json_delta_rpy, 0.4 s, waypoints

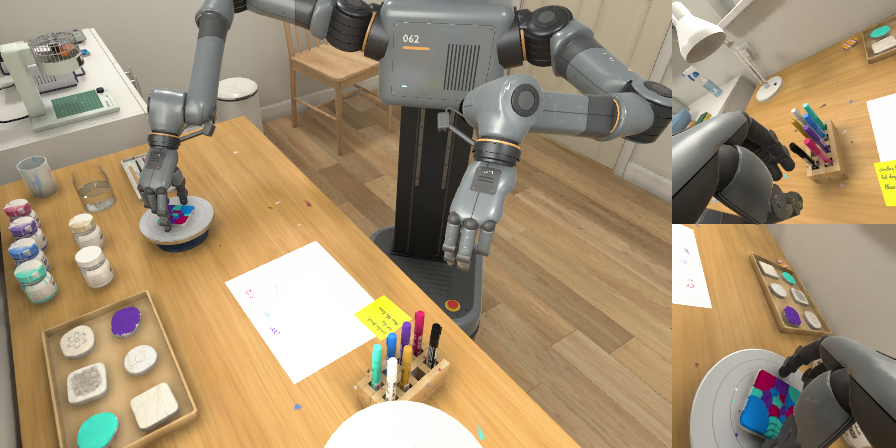R 514 -517 65, 1 1 -100, 100 -1 1, 52, tips 16 0 124, 28 93 125, 6 44 73, -13 40 66. L 668 84 205, 4 0 -100, -98 19 -4, 23, tips 17 -27 123, 25 -66 125, 6 -66 124, -13 -40 66. Camera 1234 49 708, -74 -21 -64, -24 97 -3

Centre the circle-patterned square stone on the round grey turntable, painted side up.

{"right": {"position": {"x": -12.0, "y": 7.4, "z": 40.0}, "grip": 0.55, "thumb": {"thumb_x": 0.1, "thumb_y": -0.5, "thumb_z": 0.0}, "index": {"index_x": 0.4, "index_y": 0.2, "index_z": 0.0}, "middle": {"middle_x": 0.0, "middle_y": -0.7, "middle_z": 1.7}, "ring": {"ring_x": -0.1, "ring_y": 0.3, "ring_z": 0.6}}, "left": {"position": {"x": 0.7, "y": 0.1, "z": 0.5}, "rotation": {"roll": -0.5, "pitch": 0.2, "yaw": 0.0}, "grip": 0.24, "thumb": {"thumb_x": -0.1, "thumb_y": 0.6, "thumb_z": 0.0}, "index": {"index_x": 0.2, "index_y": -0.5, "index_z": 0.0}, "middle": {"middle_x": 0.0, "middle_y": -0.8, "middle_z": 0.2}, "ring": {"ring_x": -0.3, "ring_y": -0.7, "ring_z": -0.6}}}
